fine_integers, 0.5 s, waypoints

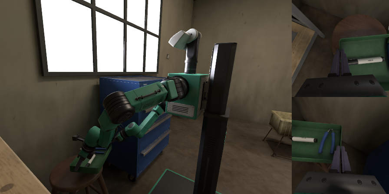R 524 181 539, 71 40 -58, 49 -87 0, 3. L 473 425 535, 41 23 -88, 49 -87 0, 3. Camera -155 760 1071, 53 -82 -21, -84 -55 4
52368,18128,53921,-25131,-6653,-13019,281,47329,42533,53544,-28397,-7437,-7027,269

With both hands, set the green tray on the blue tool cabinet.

52436,18141,66436,-25088,-6684,-13074,44,47331,42583,66090,-28407,-7376,-7077,0
